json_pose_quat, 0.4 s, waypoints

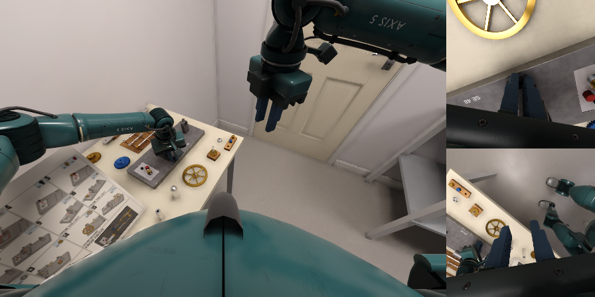R 394 -93 344, -1 1 -100, -88 -47 1, 28. L 519 200 40, 6 4 -100, -41 91 1, 8. Base. Head 0 50. Camera 106 0 593, 64 0 -77, 0 -100 0
{"right": {"position": [0.394, -0.093, 0.344], "rotation": [0.000, -0.857, 0.515, 0.005], "gripper": 0.028}, "left": {"position": [0.519, 0.200, 0.040], "rotation": [0.031, -0.211, 0.977, 0.013], "gripper": 0.008}, "base": [0.000, 0.000, 0.000], "head": [0.001, 0.874]}

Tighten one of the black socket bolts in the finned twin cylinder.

{"right": {"position": [0.395, -0.093, 0.343], "rotation": [-0.001, -0.857, 0.515, 0.006]}, "left": {"position": [0.525, 0.197, 0.041], "rotation": [0.032, -0.515, 0.857, 0.021], "gripper": 0.023}}
